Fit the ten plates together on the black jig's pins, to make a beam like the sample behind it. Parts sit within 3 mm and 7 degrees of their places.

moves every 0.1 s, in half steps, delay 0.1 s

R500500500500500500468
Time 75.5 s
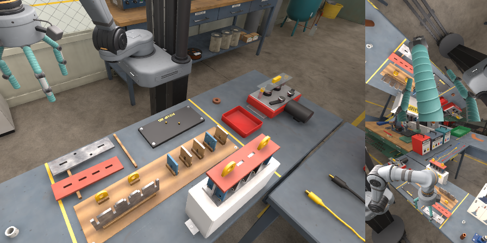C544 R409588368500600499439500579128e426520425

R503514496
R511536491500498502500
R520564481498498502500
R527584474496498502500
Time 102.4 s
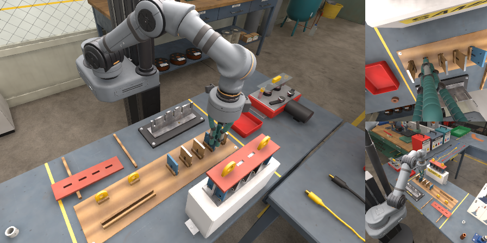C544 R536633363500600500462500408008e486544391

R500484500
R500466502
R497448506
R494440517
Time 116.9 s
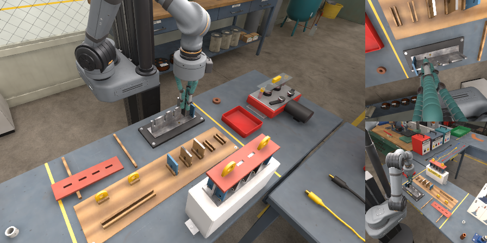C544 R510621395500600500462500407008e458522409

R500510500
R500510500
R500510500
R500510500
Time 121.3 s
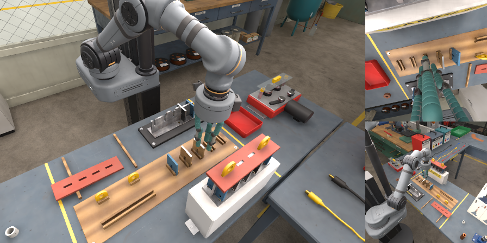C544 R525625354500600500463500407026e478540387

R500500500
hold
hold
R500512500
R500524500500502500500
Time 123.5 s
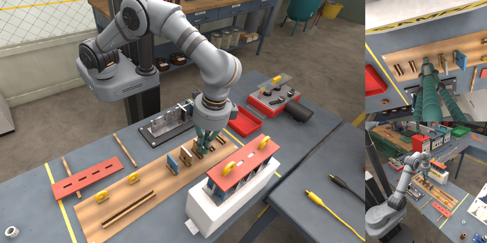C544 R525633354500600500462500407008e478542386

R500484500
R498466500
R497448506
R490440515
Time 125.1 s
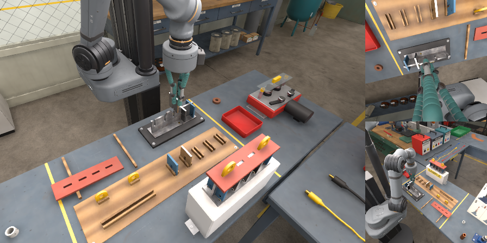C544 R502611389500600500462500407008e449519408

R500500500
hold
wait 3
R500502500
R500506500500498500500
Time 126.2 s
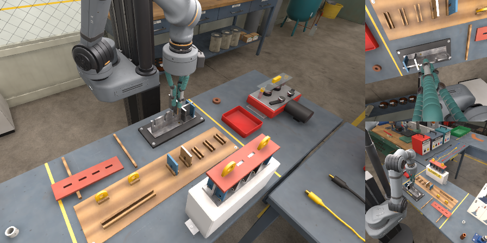C544 R502614388500600500463500407008e450520408

R500510500
R500510500
R500510500
R500510500
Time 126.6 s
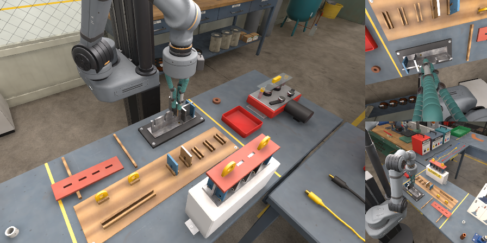C544 R502616388500600500463500407008e451520407

R500510500
R500512500
R500512500
R500510500
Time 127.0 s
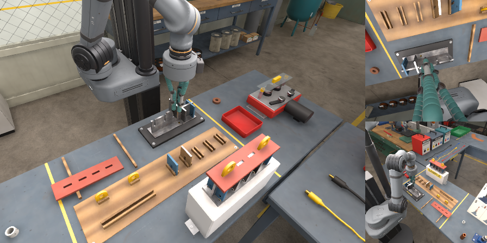C544 R502619388500600500463500407008e452521407

R500508500
R500510500
R500512500
R500510500
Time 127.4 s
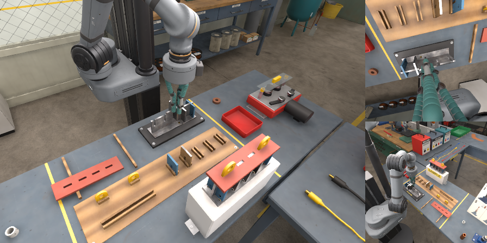C544 R502621388500600500463500407008e452521407

R500510502
R500510502
R500510500
R500510500
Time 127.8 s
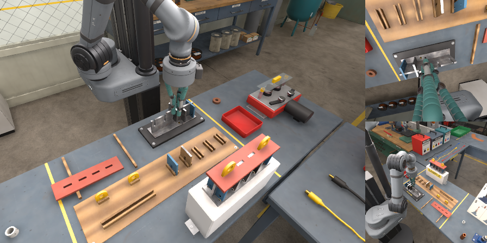C544 R502624389500600500463500407008e453522406

R500510500
R500510500
R500510500
R500512500
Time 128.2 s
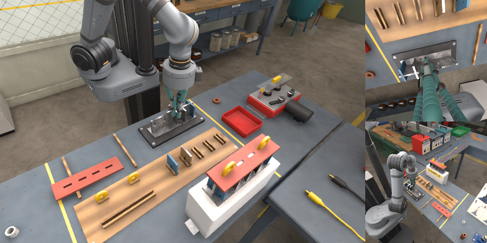C544 R502626388500600500463500407008e454522406

R500512500
R500510500
R500508500
R500506500
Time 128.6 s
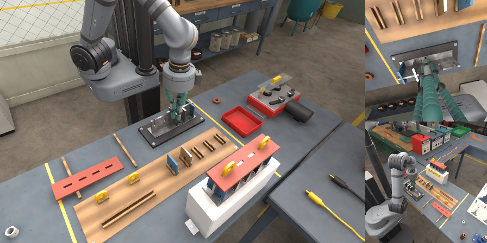C544 R502629388500600500463500407008e455523405

hold
R500506500
hold
R500500500
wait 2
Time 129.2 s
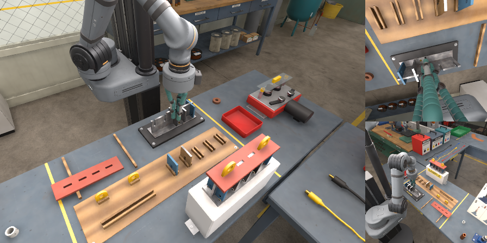C544 R502629388500600500463500407008e455523405

hold
hold
R500500500500500500510
R500500500500500500508
hold
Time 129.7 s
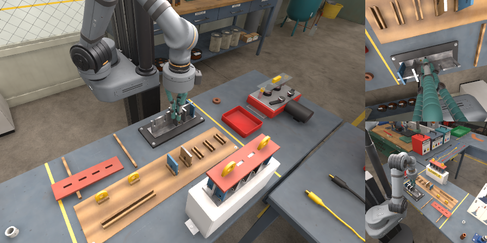C544 R502629388500600500463500407009e455523405

hold
hold
hold
R500492500
R500480500
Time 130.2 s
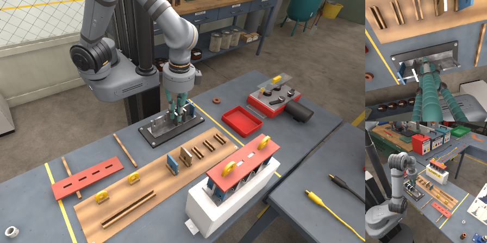C544 R502629388500600500463500407016e455523405

R501466496
R504456487
R508464469500500502510
R517484441
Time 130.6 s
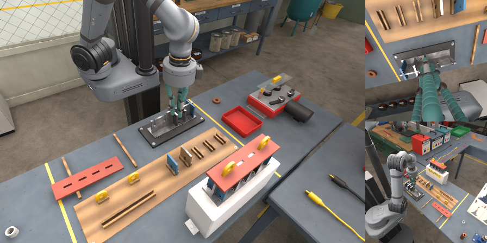C544 R503622387501600500463500407016e453521406

R524502418
R528512404
R529514398
R529514398500502498500
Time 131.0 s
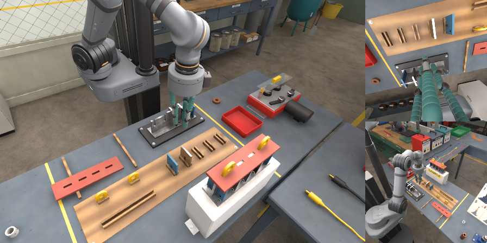C544 R507621371499600500463500407026e460526398

R526514404
R522514419498500498500
R517510443
R512508466
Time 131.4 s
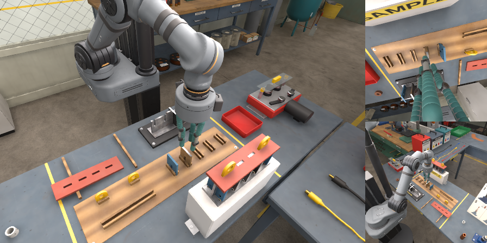C544 R513624349499600501463501407026e469538384

R506506485
hold
R500500498
hold
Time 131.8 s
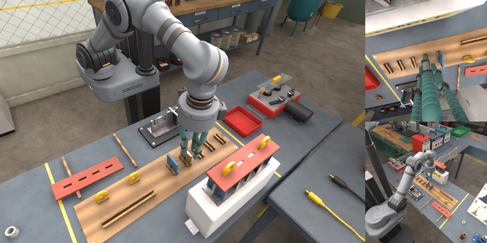C544 R515625346500600500463500407026e470539382

hold
hold
R500512502
R500524500
R500530500
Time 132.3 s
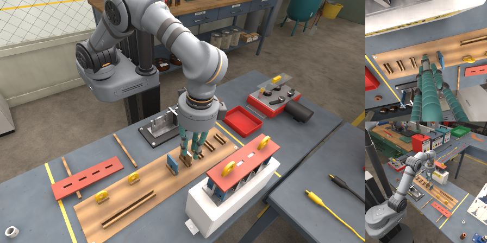C544 R514627346500600500463500407026e470540382

R500528500
R500522500
R500514500
R500506500
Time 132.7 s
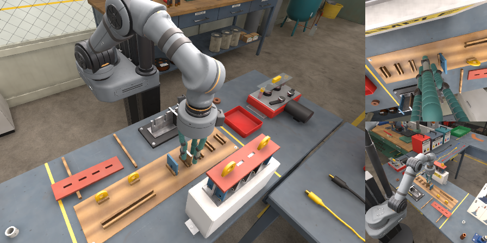C544 R515632346500600500463500407026e471541381

hold
hold
R500500500500500500474
hold
hold
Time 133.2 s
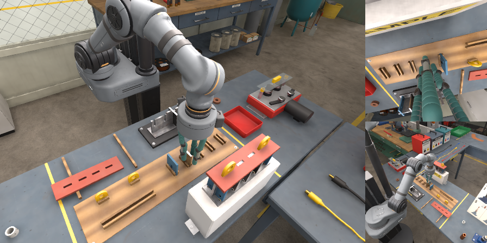C544 R515633346500600500463500407025e471541381

hold
hold
hold
hold
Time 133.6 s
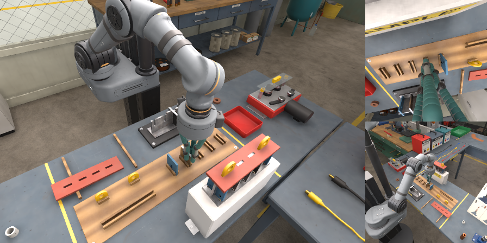C544 R515633346500600500463500407009e471541381

hold
hold
hold
R500484500
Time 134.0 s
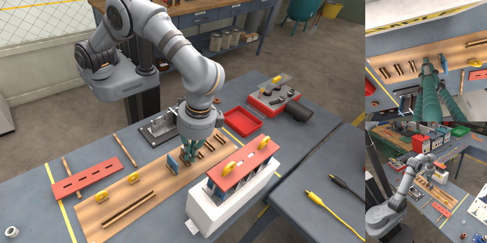C544 R515633346500600500463500407008e471541381

R500466500
R497448506
R492440517
R479444541
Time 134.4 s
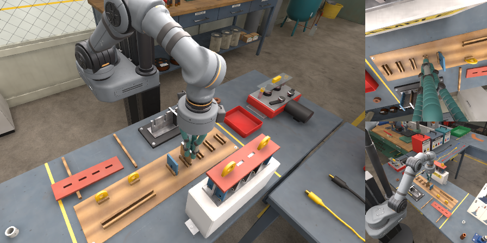C544 R514626346500600500463500407008e470539383

R464456565
R454460580
R452460587
R451464589
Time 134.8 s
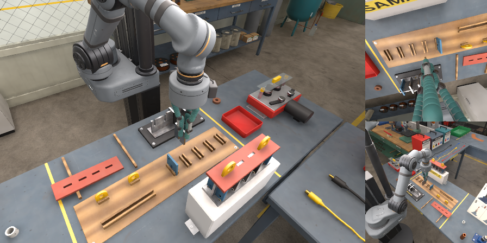C544 R506614361501600499463499407008e456525396

R452470587
R457484578
R465500561
R480512537
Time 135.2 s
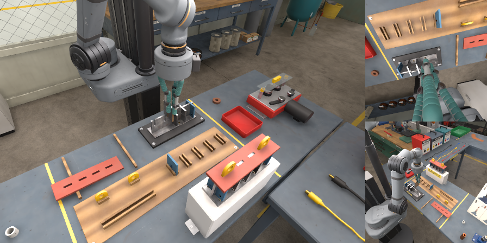C544 R497609377501600499463499407008e446520404

R492514517
R497508506
hold
hold
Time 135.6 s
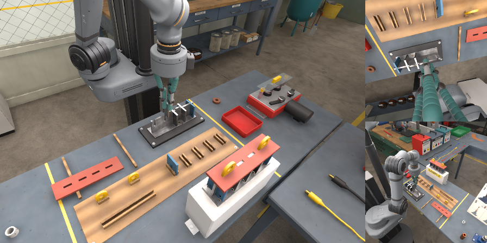C544 R494611382500600500463500407008e444519407

hold
hold
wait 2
R500502500
R500506500
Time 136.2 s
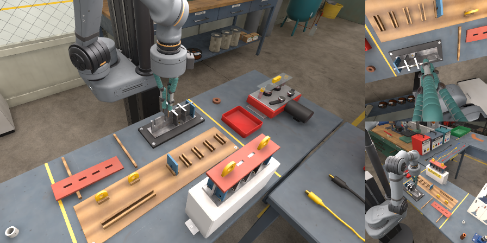C544 R494611382500600500463500407008e444519406

R500510500
R500510500
R500510500
R500510500
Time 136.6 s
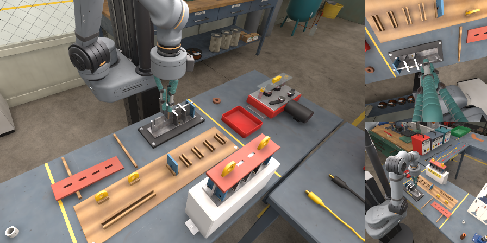C544 R494613382500600500463500407008e444519406

R498510500
R500510500
R500510500
R500510500
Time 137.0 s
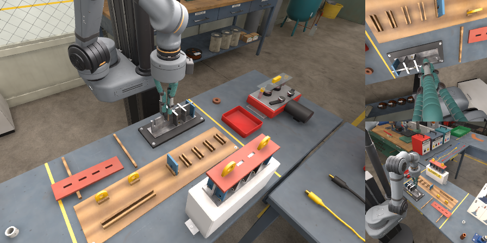C544 R494616382500600500463500407008e445519406

R500510500
R500510500
R500510500
R500510500
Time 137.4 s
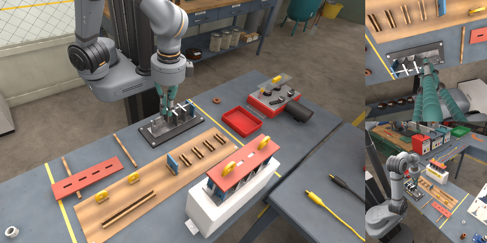C544 R494618382500600500463500407008e446520405

R498510502
R500512500
R500512500
R500510500
